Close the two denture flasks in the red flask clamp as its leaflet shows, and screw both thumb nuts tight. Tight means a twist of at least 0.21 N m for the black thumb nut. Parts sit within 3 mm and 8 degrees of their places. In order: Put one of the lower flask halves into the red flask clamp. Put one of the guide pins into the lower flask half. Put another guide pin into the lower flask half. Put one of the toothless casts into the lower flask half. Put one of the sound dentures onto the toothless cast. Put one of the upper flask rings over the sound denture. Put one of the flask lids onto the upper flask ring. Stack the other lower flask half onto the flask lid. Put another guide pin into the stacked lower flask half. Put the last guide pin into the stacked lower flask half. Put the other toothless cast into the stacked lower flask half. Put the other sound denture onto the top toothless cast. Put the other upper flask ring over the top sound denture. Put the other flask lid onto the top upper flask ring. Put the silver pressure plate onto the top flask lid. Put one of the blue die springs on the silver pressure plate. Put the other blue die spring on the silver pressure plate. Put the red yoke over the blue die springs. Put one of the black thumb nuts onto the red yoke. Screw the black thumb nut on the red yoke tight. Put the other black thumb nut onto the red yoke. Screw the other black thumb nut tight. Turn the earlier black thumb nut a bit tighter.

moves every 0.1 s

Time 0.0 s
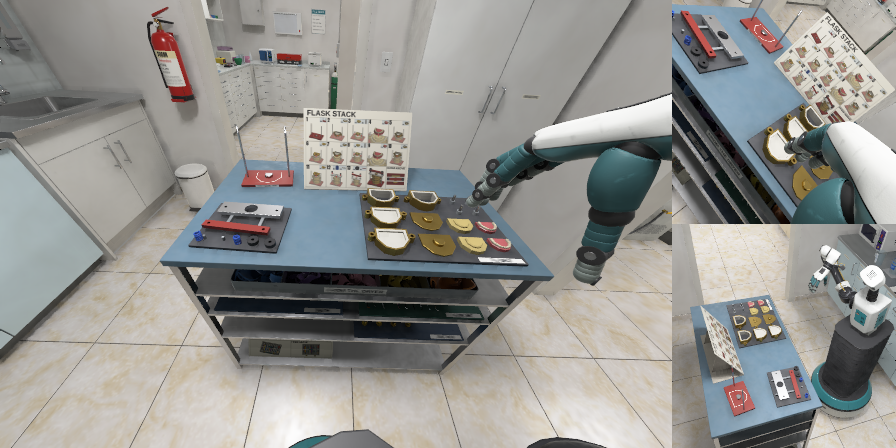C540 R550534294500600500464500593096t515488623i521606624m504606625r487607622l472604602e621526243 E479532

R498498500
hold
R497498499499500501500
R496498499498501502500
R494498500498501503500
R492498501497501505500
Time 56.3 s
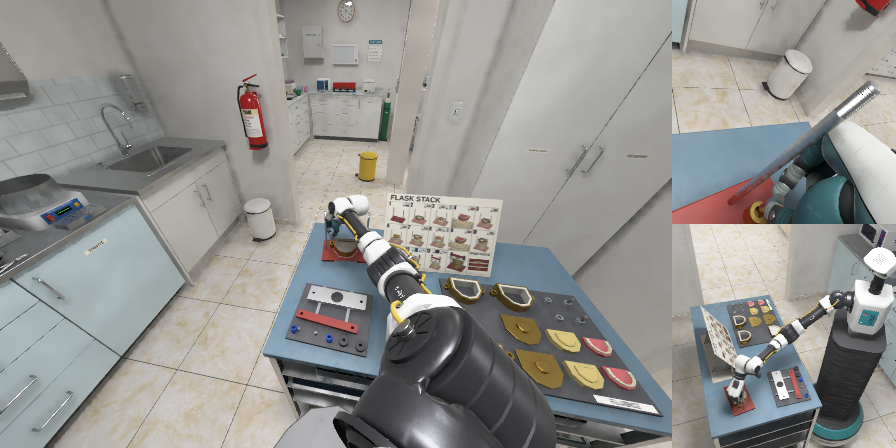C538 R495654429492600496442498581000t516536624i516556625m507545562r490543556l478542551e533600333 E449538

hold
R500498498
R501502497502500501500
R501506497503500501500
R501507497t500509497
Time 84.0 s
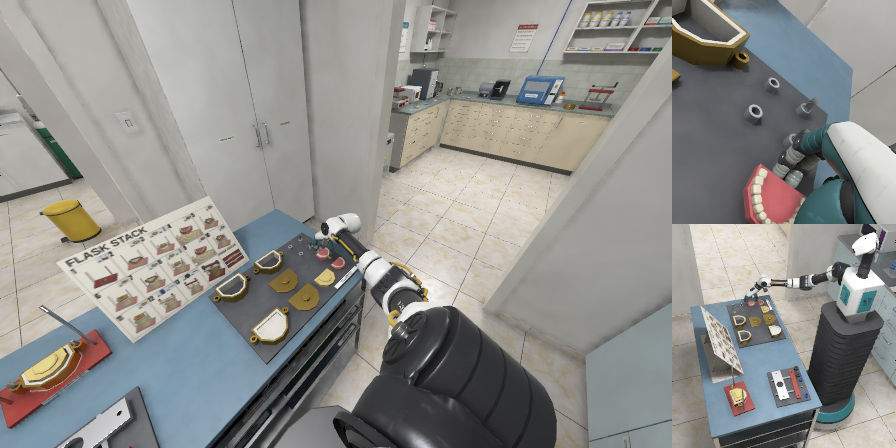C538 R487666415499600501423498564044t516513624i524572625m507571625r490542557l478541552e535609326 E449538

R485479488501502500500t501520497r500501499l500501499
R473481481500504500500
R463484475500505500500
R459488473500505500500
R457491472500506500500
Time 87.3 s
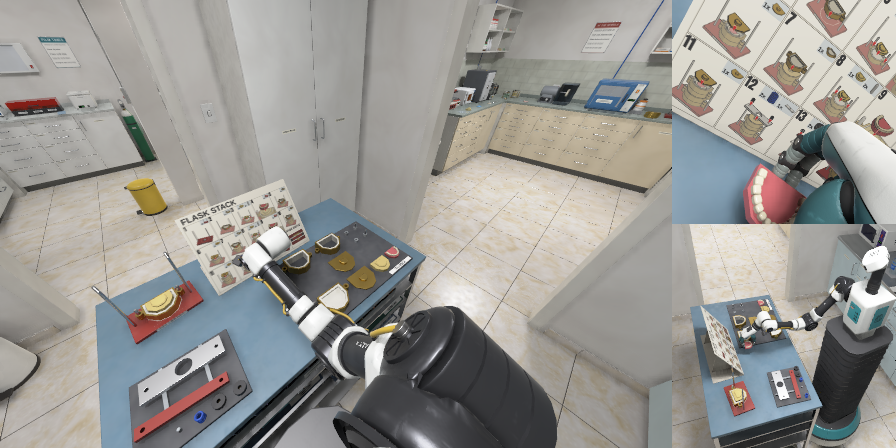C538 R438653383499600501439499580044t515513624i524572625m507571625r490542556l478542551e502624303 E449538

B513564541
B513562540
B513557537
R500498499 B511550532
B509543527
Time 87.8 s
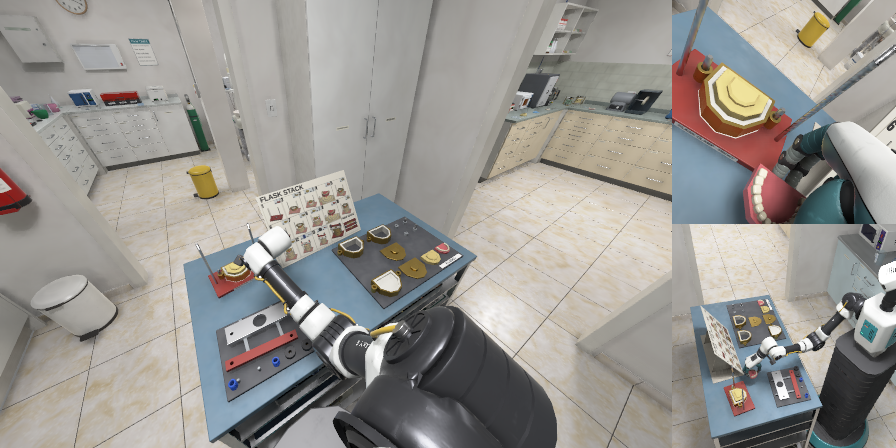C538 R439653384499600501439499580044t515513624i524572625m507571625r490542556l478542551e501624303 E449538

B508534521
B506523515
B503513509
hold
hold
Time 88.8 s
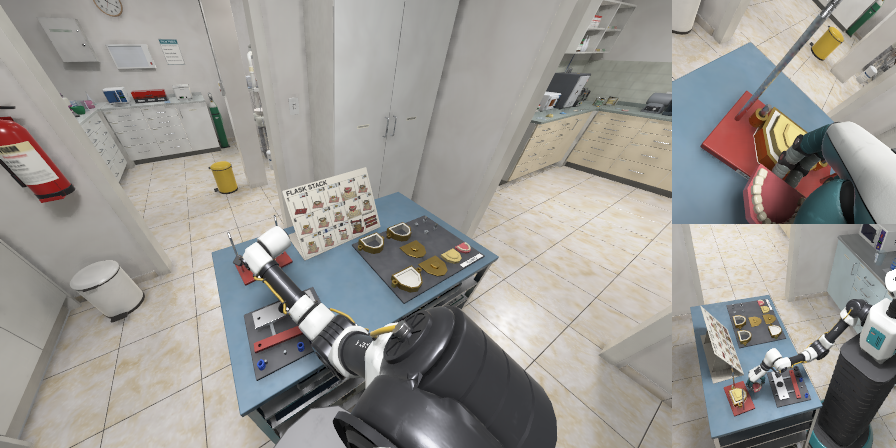C538 R438653384499600501439499580044t515513624i524572625m507571625r490542556l478542551e502624304 E449538

hold
Ri500491498m499493498r500501500
hold
R496498505
R489499518500499500500
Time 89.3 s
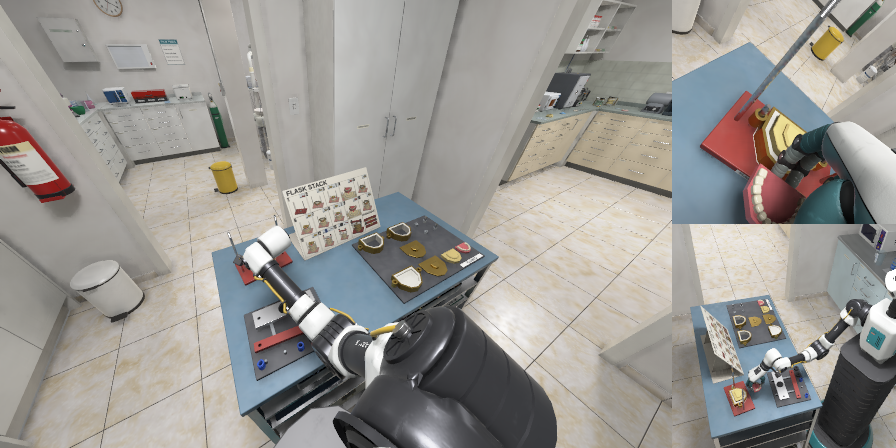C538 R438653384499600501439499580044t515513624i524572625m506572625r490543556l478542551e501624304 E449538

R483500529
R481501535500498500500
R480501535
R483500532500499500500
R485499527
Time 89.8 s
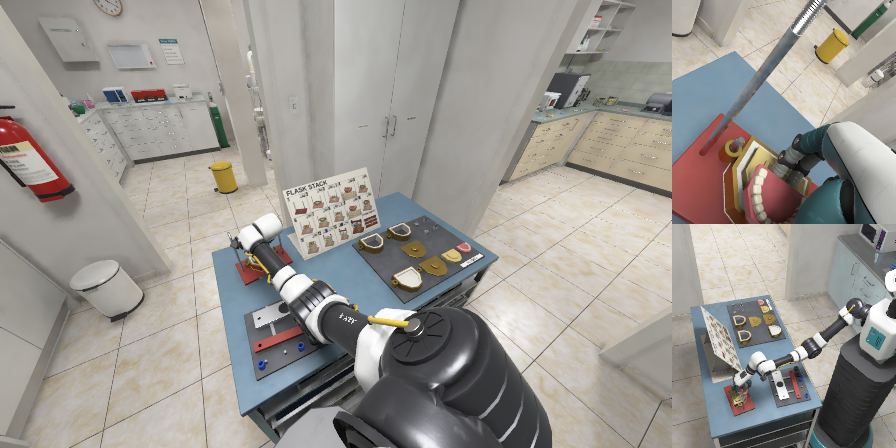C538 R428655402500600500437500578044t515513624i525572625m506572625r490543556l478542551e488607317 E449538

R490498518501499501500
hold
hold
hold
hold
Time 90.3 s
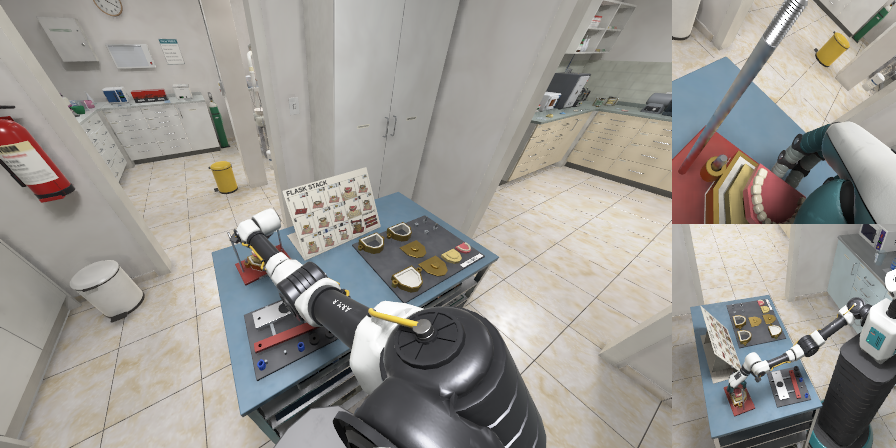C538 R425655407499600500436499577044t515513624i525572625m506572625r490543556l478542551e484600321 E449538

hold
R500503499
R500508499501500499500
R500510499
R500508498
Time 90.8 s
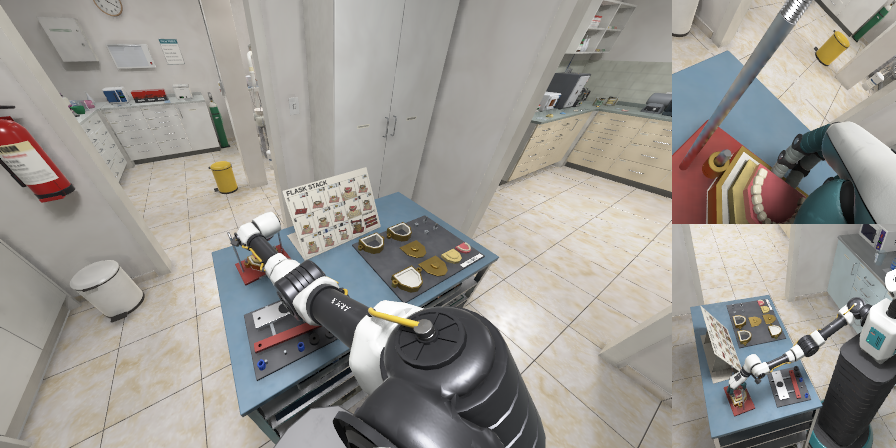C538 R425659408500600501437499577044t515513624i525572625m506572625r490543556l478542551e482598321 E449538

hold
R501500498
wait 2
Rt501515498i499493499m500495499
Rt500505500i500498500m500498500
Rt500499500i500501500m500501500
Rt500497500i500503500m500503500
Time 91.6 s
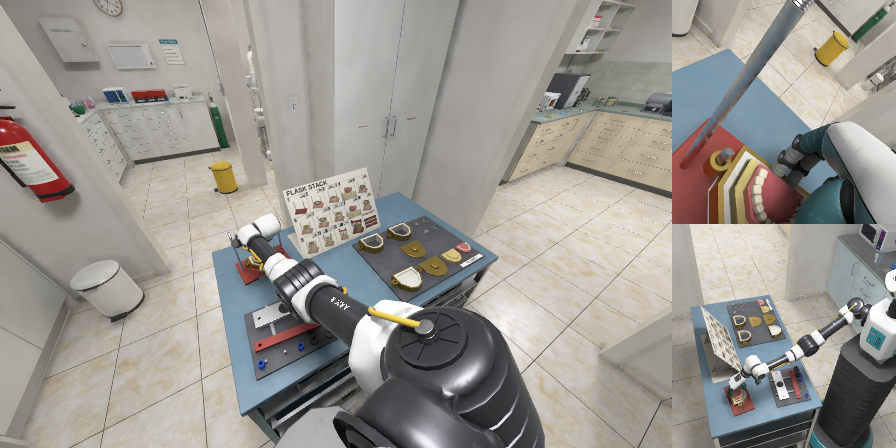C538 R425660408499600501437499577046t516512624i525573625m506572625r490543556l478542551e482598322 E449538

Rt500496500i500505500m500506500
Rt500485500i500519500m500522500r500498503l501498502
Rt500479499i500528500m500537499r500497504l500499502
Rt500484499i499521500m500525500r500500505l501498506
Rm500510500r500499503l500499504
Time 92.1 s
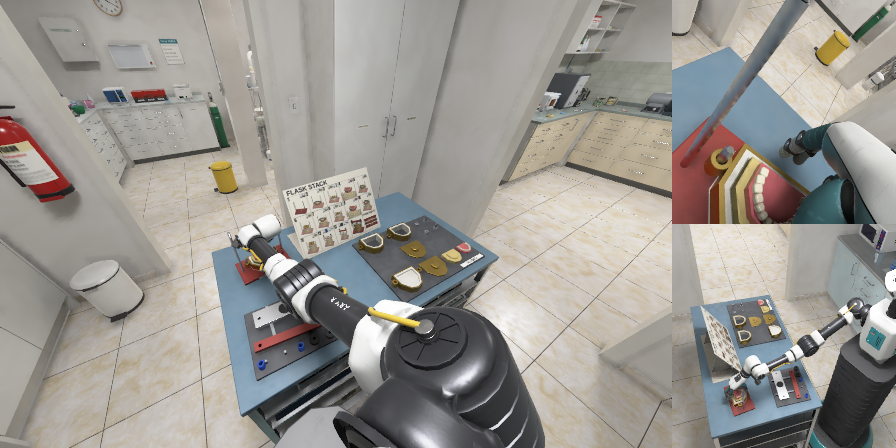C538 R426660408500600501437499577096t515490624i525601626m506605625r490541560l478540554e482598321 E449538

Ri499503499r500500502
R500495498r500500502l500500502
R500483498r500500502
R501472497r500500502
R505468493r500500502l500500502
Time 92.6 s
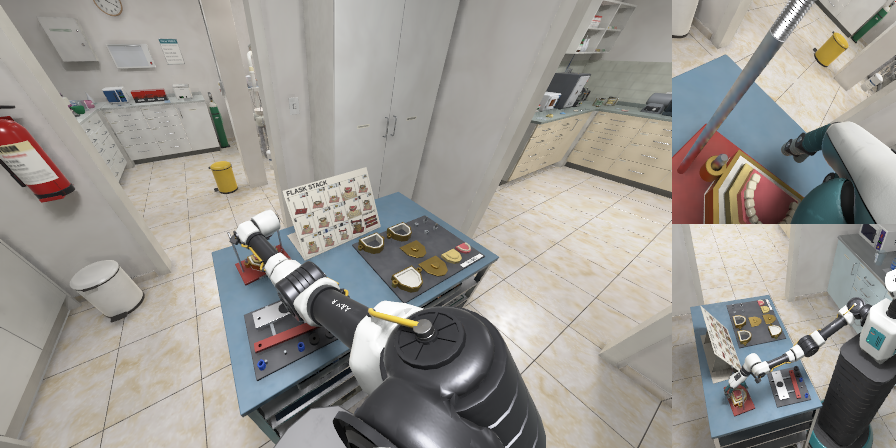C538 R425656407500600501437499577096t515489623i523602625m506604625r490541563l478539558e484600321 E449538

R511471486r500500502
R519480479l501500501
R527488475r500499501
R539494480499501500500
R549497490
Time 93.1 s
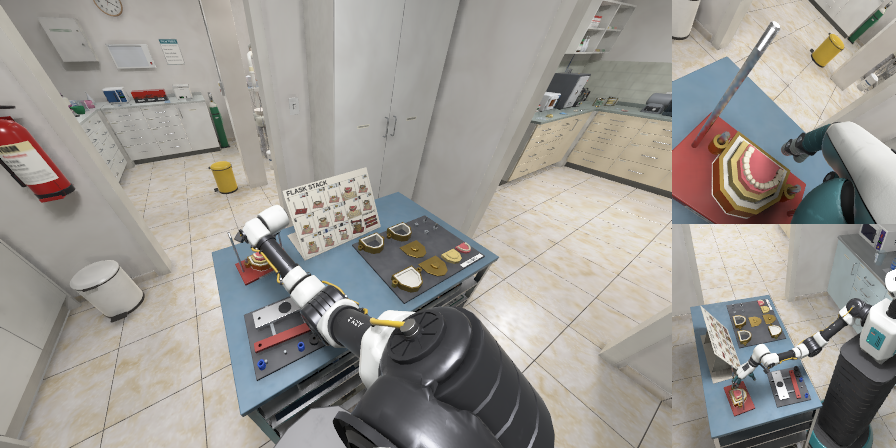C538 R435645399499600502437498577096t515489623i523602625m506604625r490540566l479539560e498615315 E449538

R553500500499502500500
R554502508
R553503513499502500500
R552503516500503500500
R552503517500503500500
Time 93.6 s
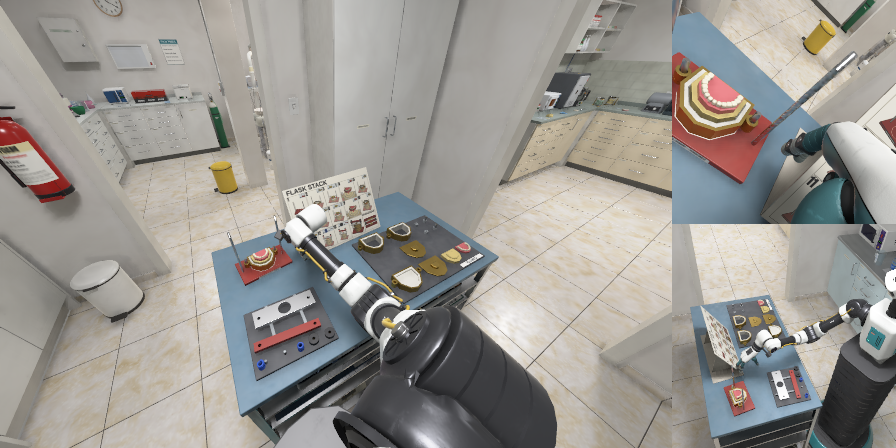C538 R466647403499600501440499580096t515489623i523602625m506604625r490540566l479539559e526617320 E449538

R552502517500502499500
R551502517500502500500
R551503517500503500500
R551503517500503500500
R551503517500503500500
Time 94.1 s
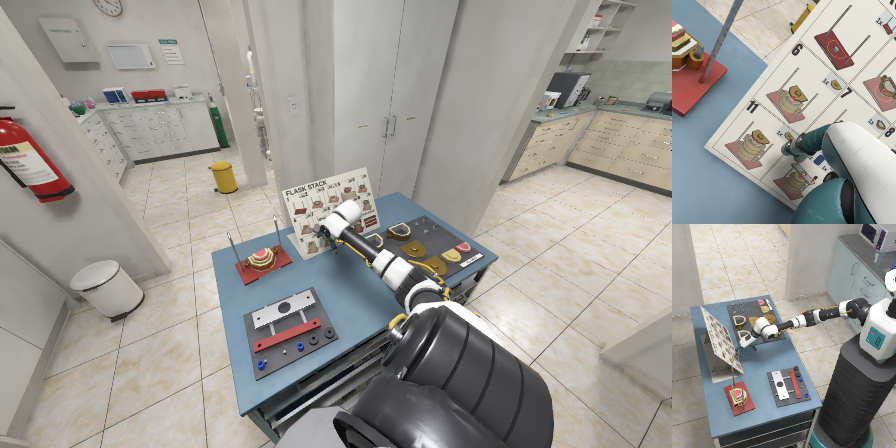C538 R494650413500600501444499583096t515489623i523602625m506604625r490540566l479539559e550606325 E449538

R551503517
R551503517500502499500
R552502518500503499500
R551503517500503500500
R550503517500503500500
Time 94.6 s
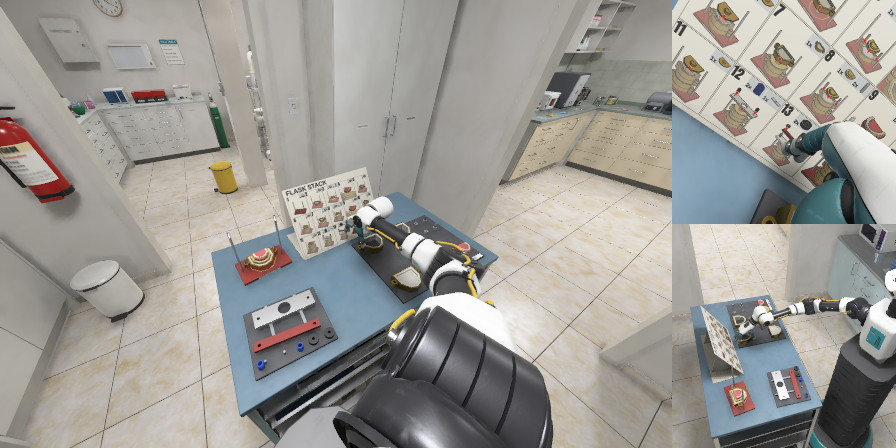C538 R521652423500600500448500585096t515489623i523602625m506604625r490540566l479539559e562593328 E449538

R549503516
R541501513500502500500
R531501509
R516500504500501499500
R504498499
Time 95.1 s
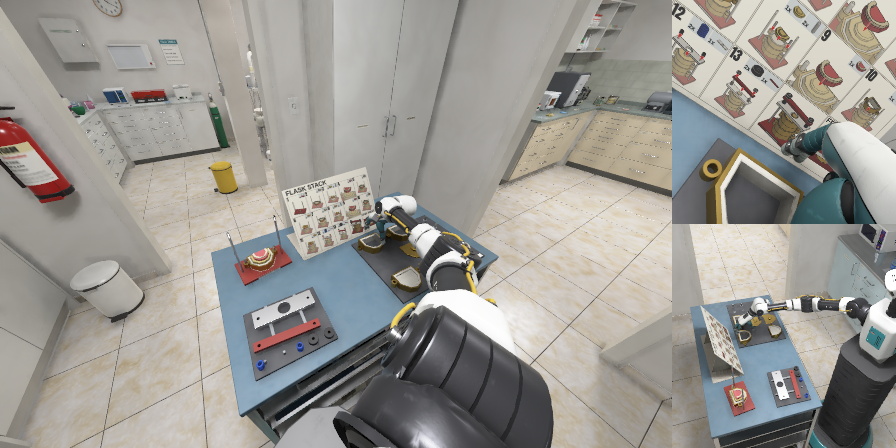C538 R541654430500600500450500587096t515489623i523602625m506604625r490540566l479539559e559590331 E449538

hold
hold
hold
hold
R498498497
hold
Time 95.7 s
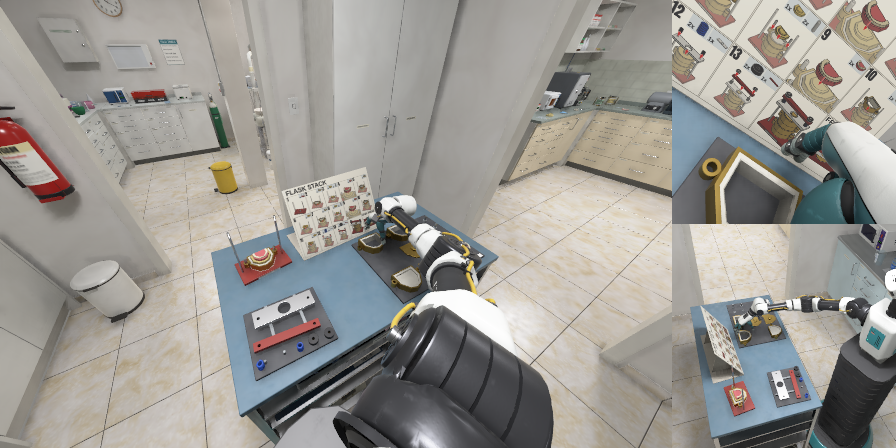C538 R541654430500600500451500587096t515489623i523602625m506604625r490540566l479539559e560590331 E449538

hold
R499497498
hold
hold
R499513498
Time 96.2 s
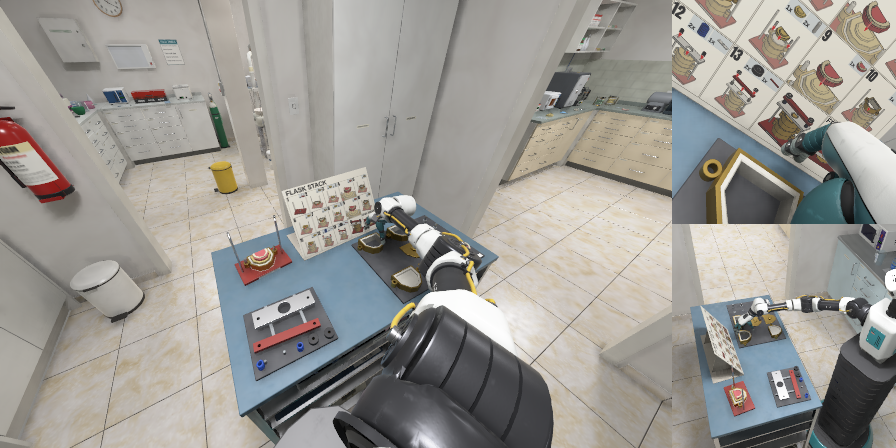C538 R541655431500600500451500587096t515489623i523602625m506604625r490540566l479539559e560590331 E449538

R499527498
R498529498
R498521498501501500500
R499510497
R500501496
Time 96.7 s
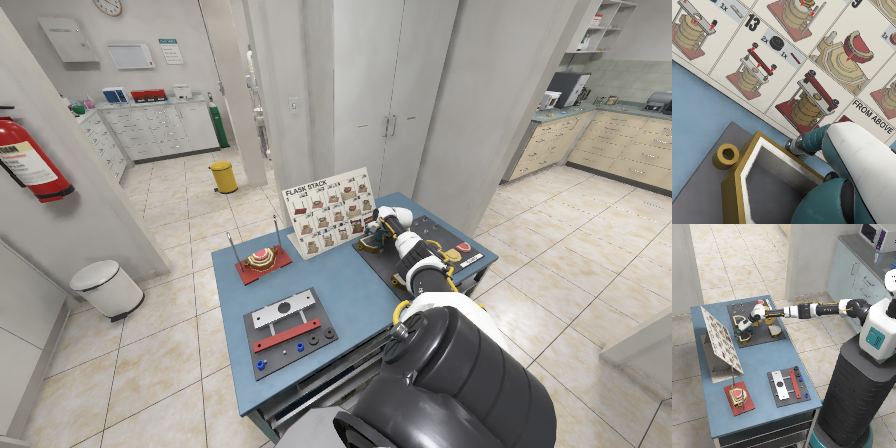C538 R540667431500600500451500587096t516489623i523603625m506604625r490540566l479539559e549595333 E449538

hold
Rt499501500
hold
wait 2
Ri501502499
R500497496
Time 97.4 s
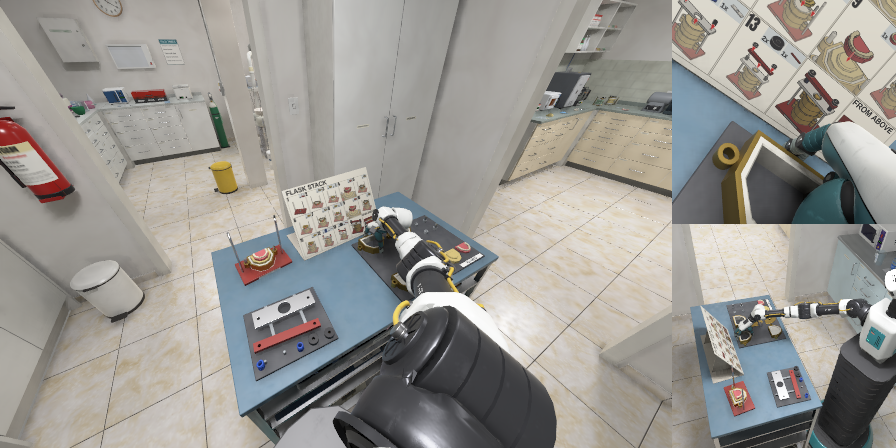C538 R540667431500600500451500587096t515490623i524603625m506604625r490540566l479539559e549595333 E449538

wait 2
Ri500503499
Rt500509501i500502499m500495500
hold
Rt500502501i500501500m500495500
Rm500495500
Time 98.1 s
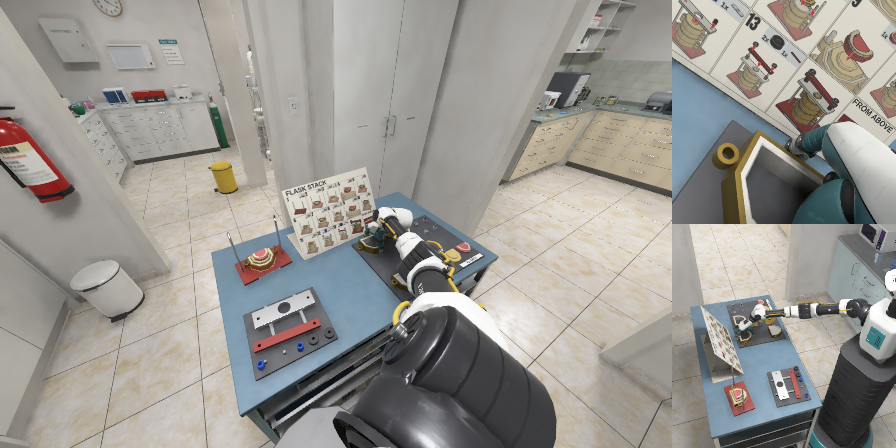C538 R540667430500600500451500587094t515493624i524603625m506599625r490540566l479539559e549595333 E449538

Rm500495500
Rt500501500m500495500
Rt500508502i499497501m500498500
Rt500521503i499490502m500492500r500501498l500500498
Rt501533503i499485504m500486500r500500497
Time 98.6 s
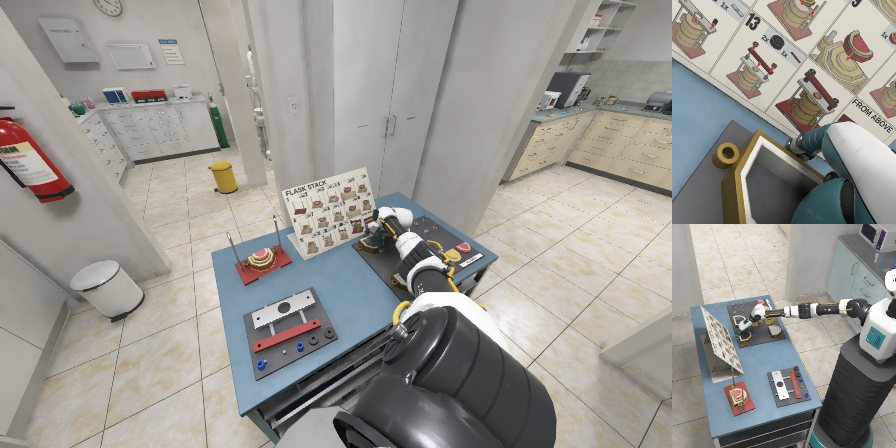C538 R541667430500600500451500587092t515492624i524602625m506597625r490540566l479539559e549595333 E449538

Rt501535502i499485503m500483499r500500497l500500497
Rt501533501m500481499r500500497
Rt500532501i499484503r500500497l501501498
Rr500500497l501501498
Rr500500497l500501498
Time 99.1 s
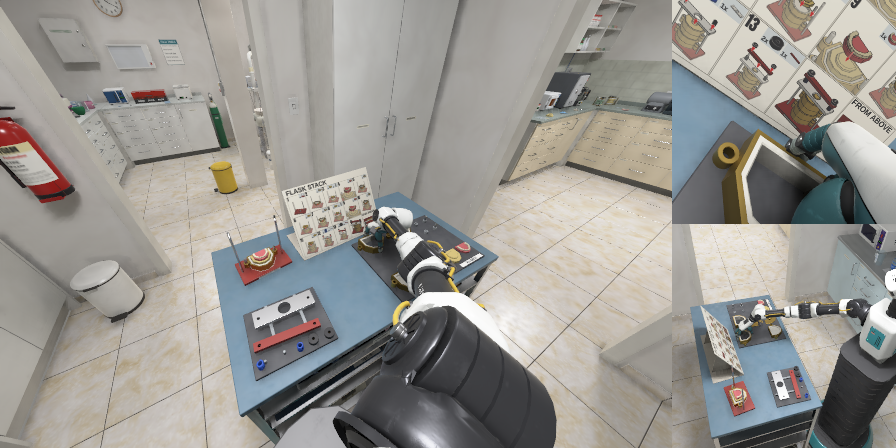C538 R540667431500600501451499587087t515497625i523600626m506597625r490540560l479540555e549595333 E449538

R497491496
R493482495r500501497l500500498
R483475492500499500500
R469475486500498500500i499486502m500480498l500501498
R456479481500498500500
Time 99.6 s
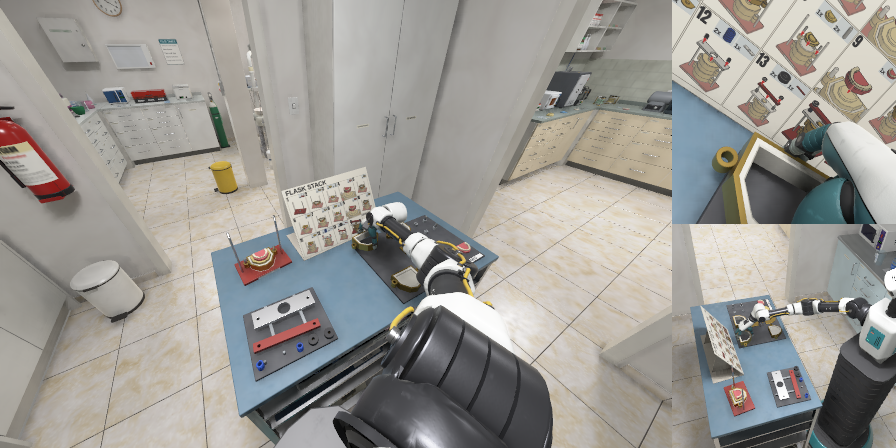C538 R530659426500600500450500586086t514497625i524598626m506597626r491541557l478541552e558594328 E449538

R450485479500498500500r499501499l500501499
R448490479
R447492480500498501500
R448492481i499488502r500502499
R449492480500498500500
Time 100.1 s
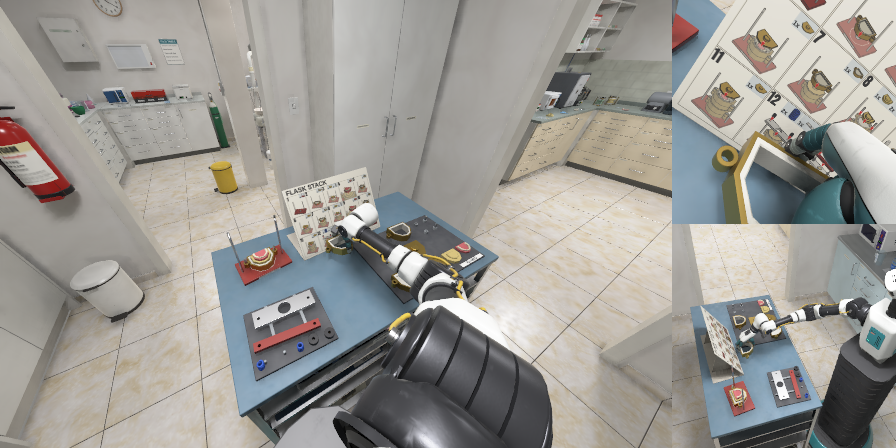C538 R503655416500600500447500585086t514497625i524598626m506597626r490543556l478542551e556602325 E449538

R449493479500498500500
R449492480500498500500
R449492480500498500500
R448492480500498500500
R448493480500498500500
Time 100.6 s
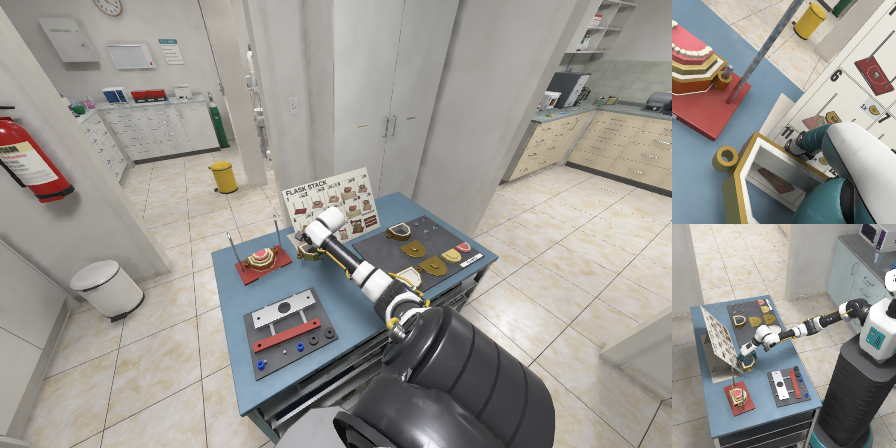C538 R478652407500600500445500583086t514497625i524598626m506597626r490543556l478542551e536615320 E449538

R449493480500498500500
R449493480500498501500
R449492482500498501500
R449493486500498500500
R449494491500498500500
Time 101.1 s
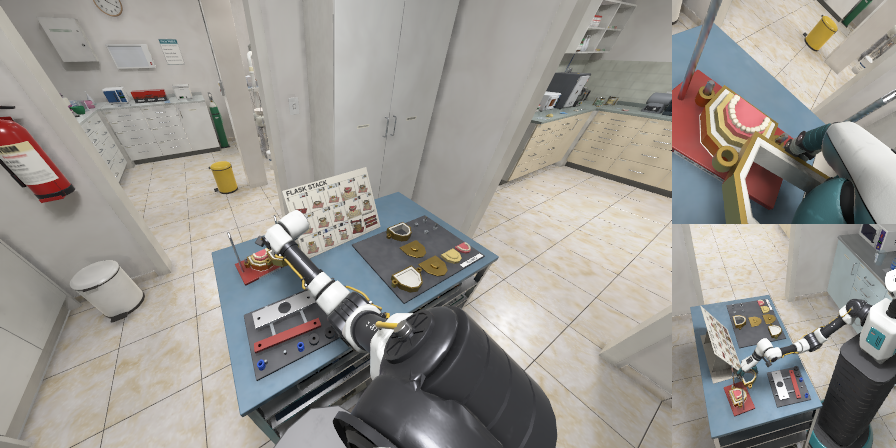C538 R448650398500600499442501581086t514497625i524598626m506597626r490543556l478542551e510619315 E449538

R450496499t502531501
R452497508501499500500
R460499515
R470500519
R483499515
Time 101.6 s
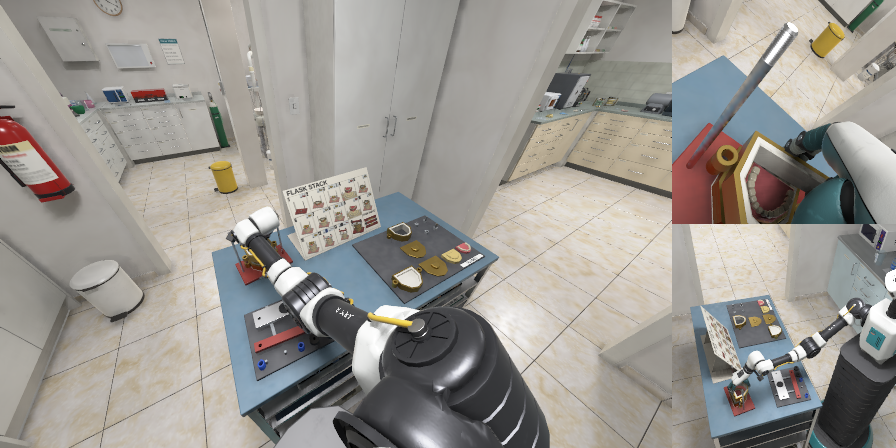C538 R427651404501600499440501580086t515497625i524598626m506597626r490543556l478542551e487605318 E449538

R494497506
hold
hold
R501497499
hold
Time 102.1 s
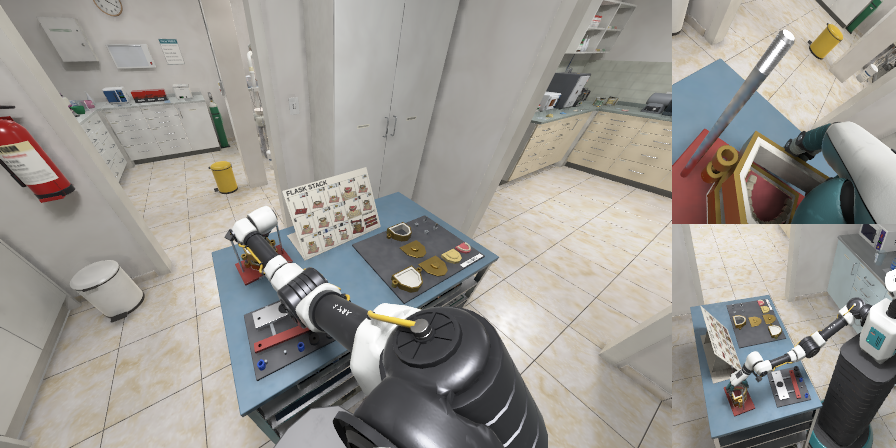C538 R426651405500600500440500580086t515497625i524598626m506597626r490543556l478542551e484602319 E449538

hold
R502500500500501503500
R503502501499501506500
R503505500499501505500
R502506500
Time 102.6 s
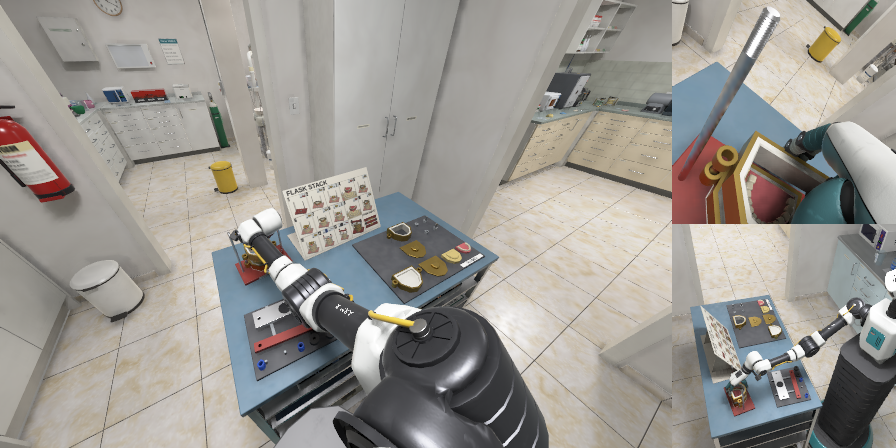C538 R426654406494600499442498581086t515497625i524598626m506597626r490543556l478542551e486603319 E449538

R500508498
R500507498
R500507498
R501506498
R500502498
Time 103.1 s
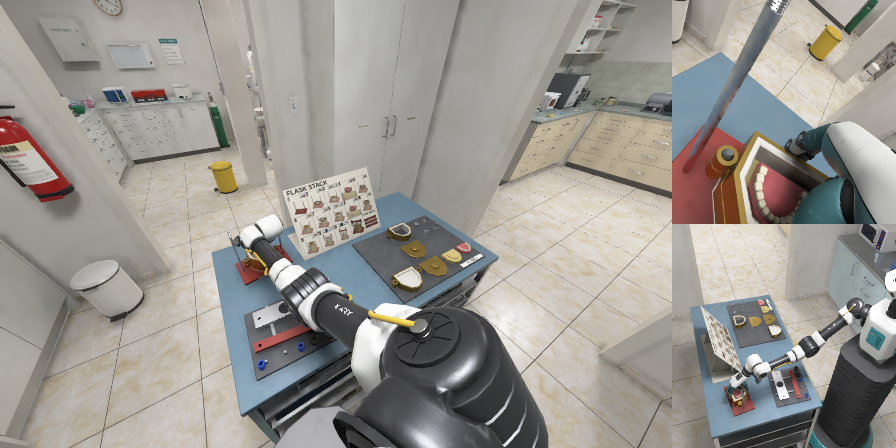C538 R426659406494600499442498581086t515497625i524598626m506597626r490543556l478542551e486603319 E449538

hold
hold
R500500498t500523502i500491502m500484500
Rt500508501i500497501m500495500
Rt500499500i500501500m500501500
Rt500497500i500502500m500503500
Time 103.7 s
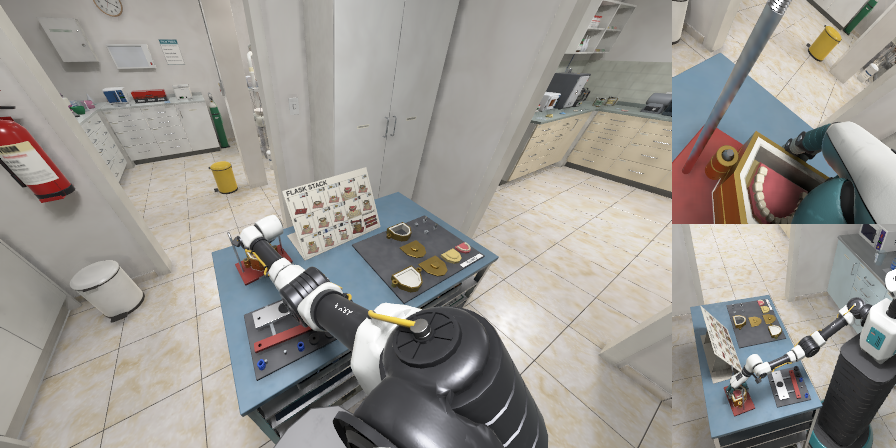C538 R426659406494600499442497581091t515494625i524601626m506598626r490543556l478542551e485603320 E449538

hold
R501499498
R501497498
R502486498t500502501
R503474498i500499501
R508467495500498500500
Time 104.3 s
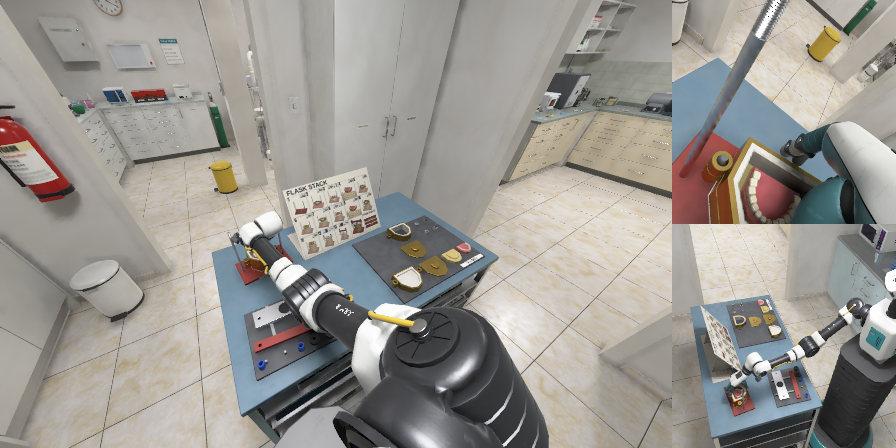C538 R426656406494600499442498581092t515493625i524600626m506600626r490543556l478542551e487604319 E449538

R515470490500495499500t500499500m500503500r500498504l501498502
R525479485500491499500t500497499i500502499l500499502
R533488481500487499500m500502499r500498507l500498505
R534494481500487498500i500502500r500500504
R528497484500490498500t500499500r500500502
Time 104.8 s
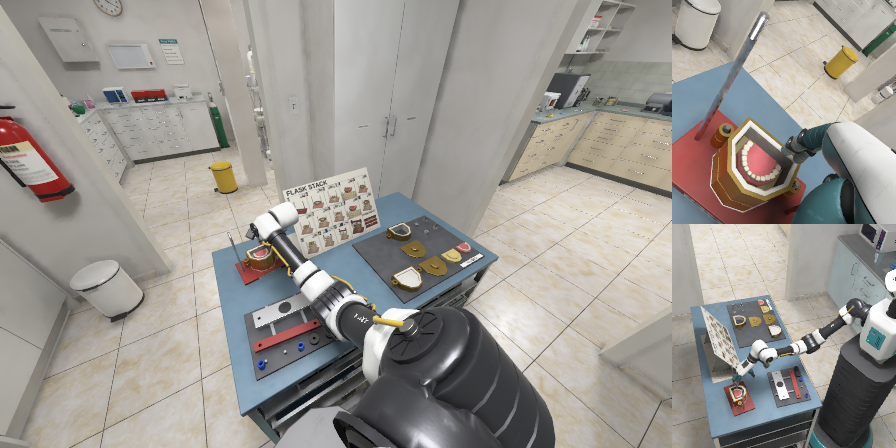C538 R440645399496600499429498570096t515492624i524603625m506603625r490541562l478540556e503614318 E449538

R515498491500494499500t500499500r500500502l500500502
R504498496
Rr500500502l501500502
Rr500500502
hold
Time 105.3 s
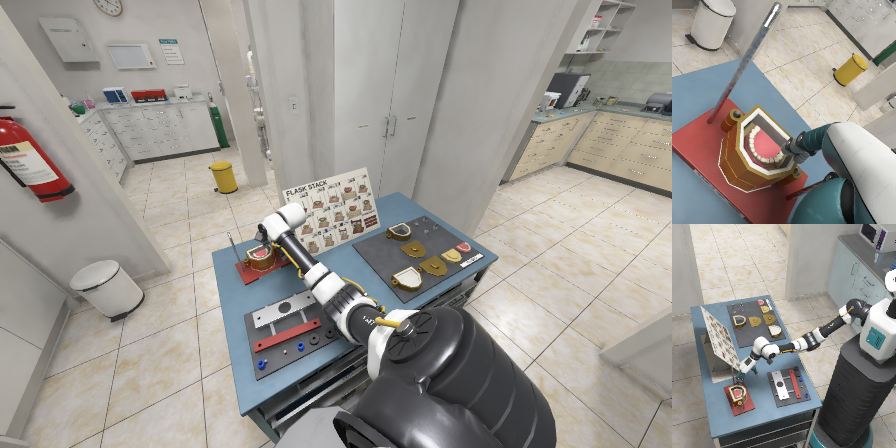C538 R444645397497600499425499566096t515491624i524603625m506603625r490541565l479539559e507616318 E449538

Rr500499501l500500501
R501499499
R502499500
R502499500
hold
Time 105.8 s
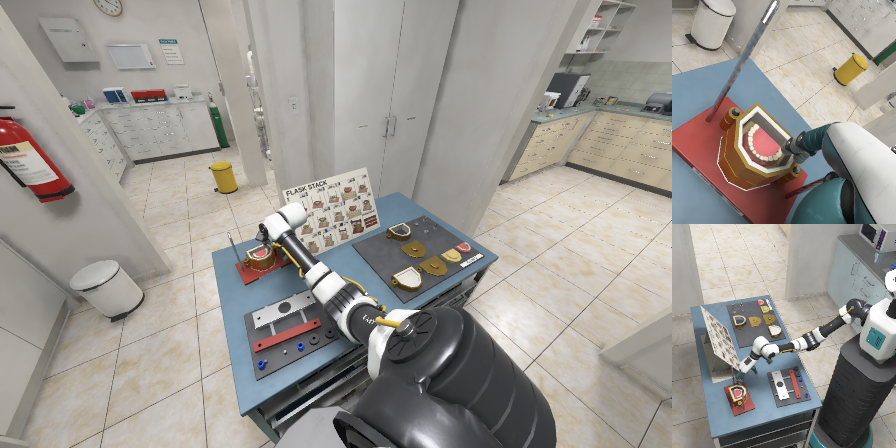C538 R444645397497600499425499566096t515491624i524603625m506603625r490540566l479539560e508615319 E449538

R500498499
hold
B500499499
B499496491
B497489478
B495482464
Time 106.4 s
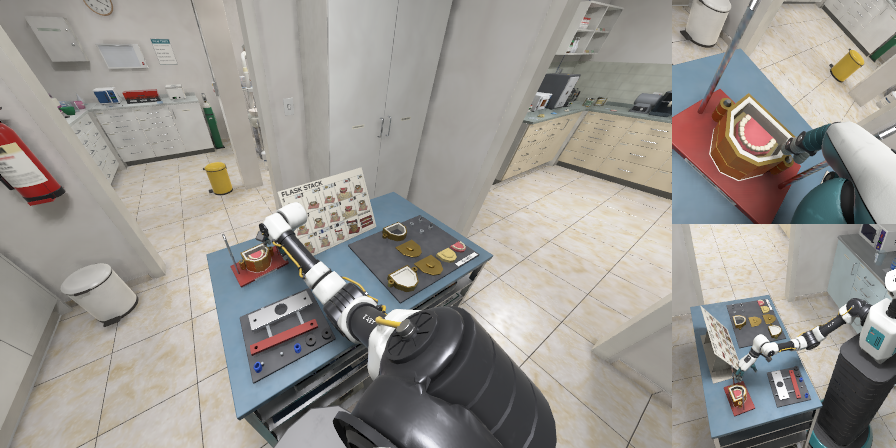C538 R445645398498600499425499566096t515491624i524603625m506603625r490540566l479539560e509615320 E449538

B493476452
B492470442
B490466433
B489464429
B489463426
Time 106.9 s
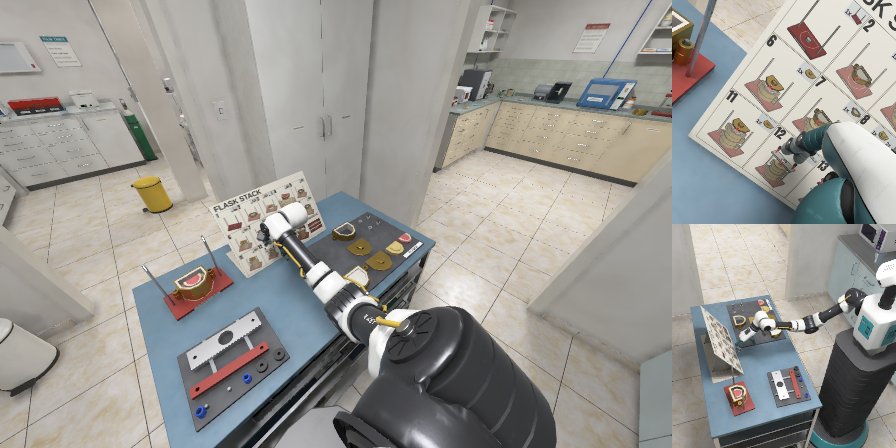C538 R445645398497600499425499567096t515491624i524603625m506603625r490540566l479539560e509615318 E449538

B489465428
R499498497500500500500 B489467432
B491471441
B493475450
B495481463
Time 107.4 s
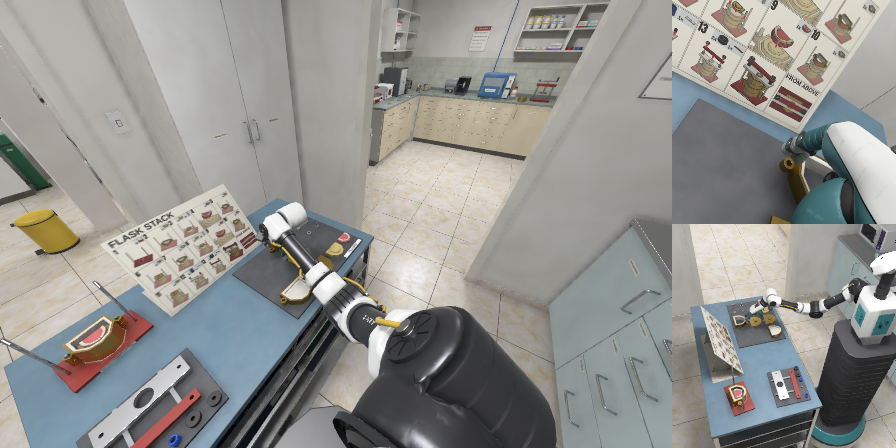C538 R444645397497600498425499567096t515491624i524603625m506603625r490540566l479539560e507615318 E449538

B497488478
R498498498 B499496491
hold
hold
hold
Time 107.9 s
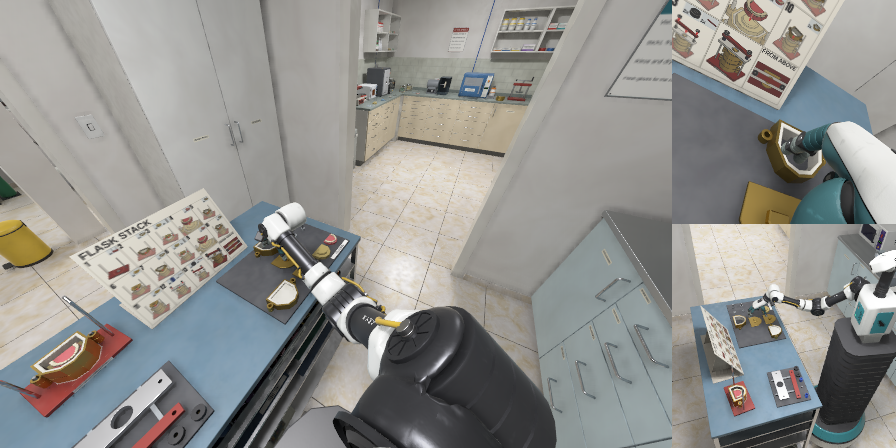C538 R444645397497600499425499566096t515491624i524603625m506603625r490540566l479539560e508616319 E449538

hold
hold
hold
hold
hold
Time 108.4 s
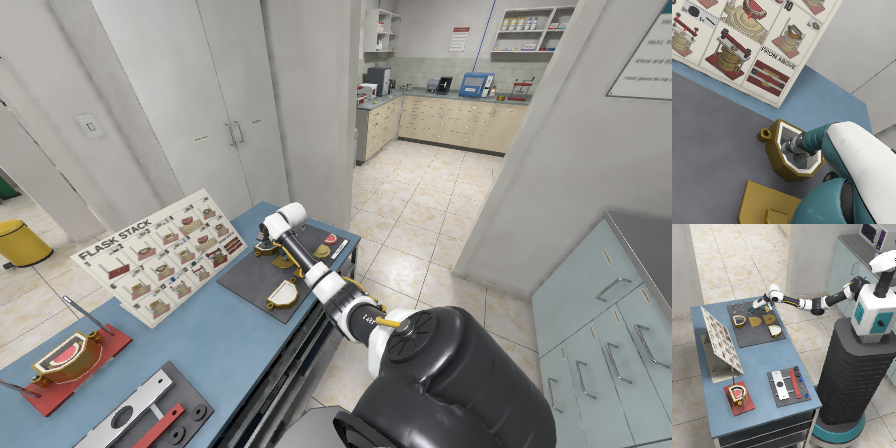C538 R444645398497600498425499567096t515491624i524603625m506603625r490540566l479539560e507615319 E449538

R501499501500499500500t500508500i500494500m500492500
R503501504500497500500t500513500i500489500m500487500
R504502506501497500500t500512500i500489500m500487500
R503503505501497499500t500511500i500489500m500488500
R503502504500497499500t500513500i500489500m500488500
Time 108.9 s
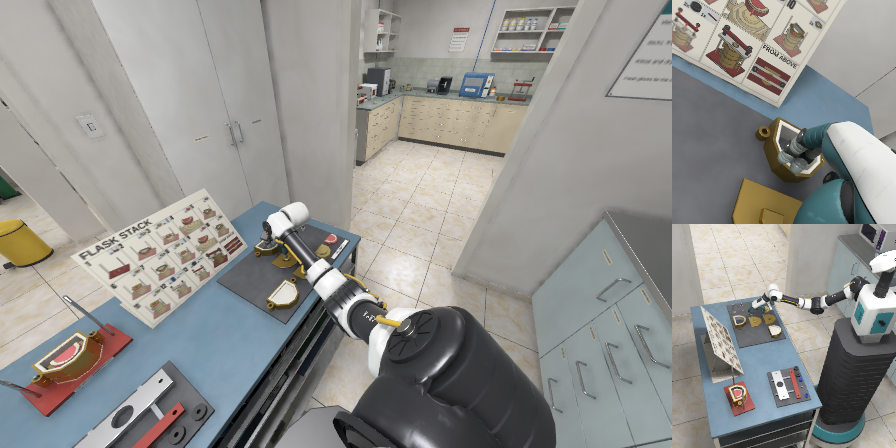C538 R445647400498600499423499564071t515504624i524591626m506589625r490540566l479539560e508614320 E449538

R502502504500497500500t500513500i500489500m500488500
R503502505501497500500t500511500i500489500m500490500
R503503505501496500500t500502500i500495500m500495500
R503505505500496500500t500502500i500495500m500497500
R503507506500497499500m500499500
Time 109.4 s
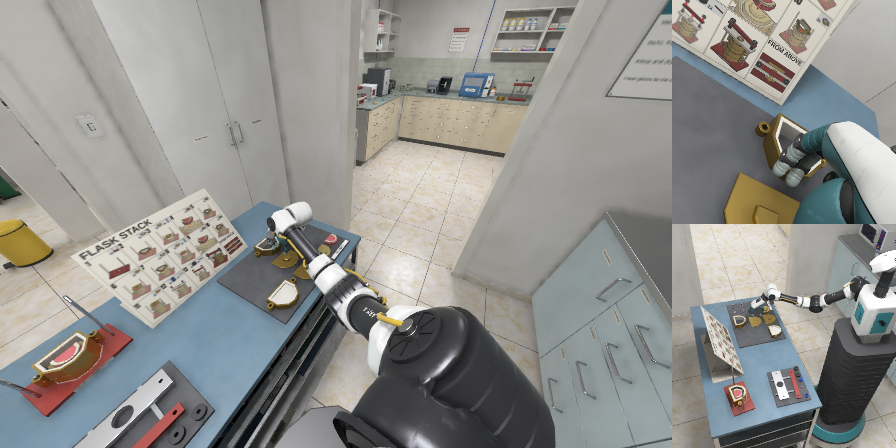C538 R447650404499600499418499558042t515518625i524576626m506574625r490540566l479539560e508611323 E449538

R503507506501497499500t500507499i500495499m500496499r500500499l500500499
R503507506501496500500t500502500i500498500m500499500r499500500l501500500
R504507505501496500500i500501500m500501500r500500501
R504506505501496500500m500502501r500500501l500500501
R503507504500497499500t500499500
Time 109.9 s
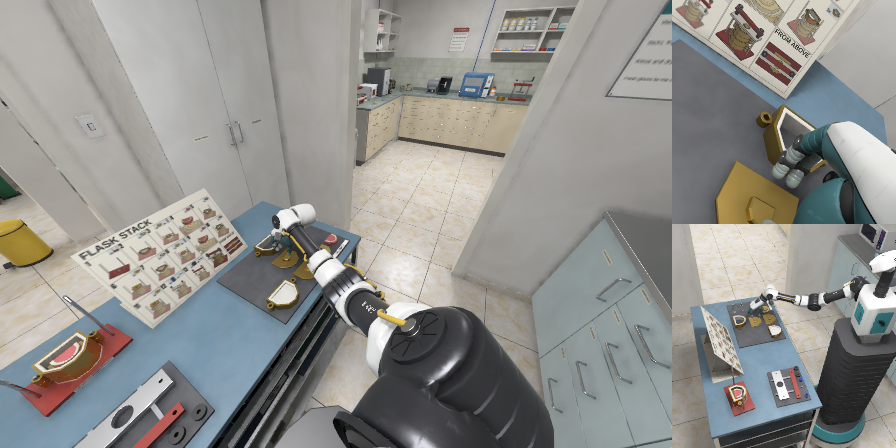C538 R449655407499600500415500552038t515521624i524573625m506573625r490540566l479539560e506608325 E449538

R502508503500498499500
R500508501
R500508499
R501511500501499500500
R502515500
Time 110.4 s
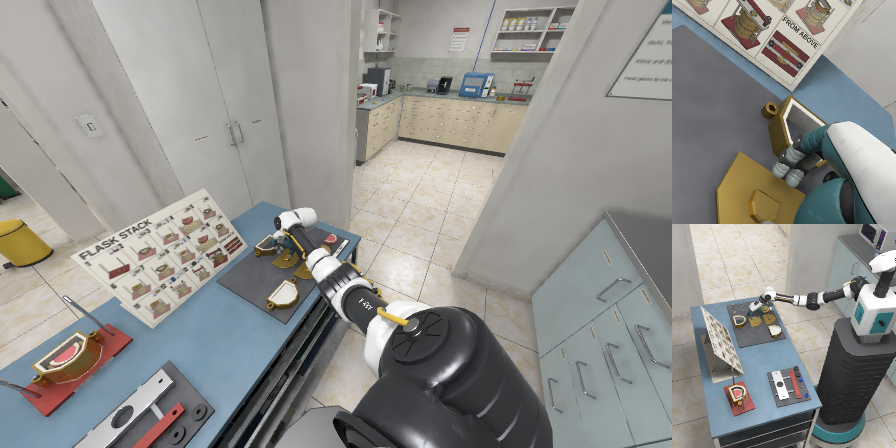C538 R449661409500600500413500550039t515520624i524574625m506574626r490540566l478539560e504606326 E449538

R501516500500499500500
R500514499
R500507498
hold
hold
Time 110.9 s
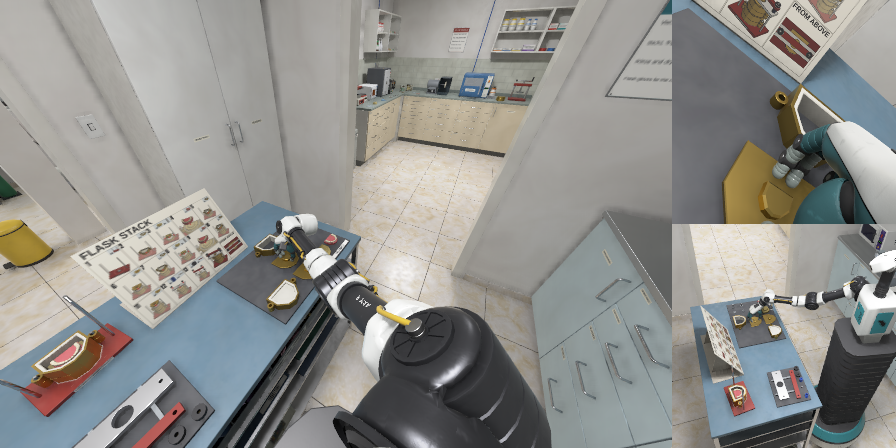C538 R449667410500600500413500549038t515520624i524573625m506573625r490540566l478539560e502604327 E449538

Rt500505500i500495500m500495500
hold
Rt500505500i500495500m500495500
Rt500505500i500495500m500495500
Ri500495500m500495500
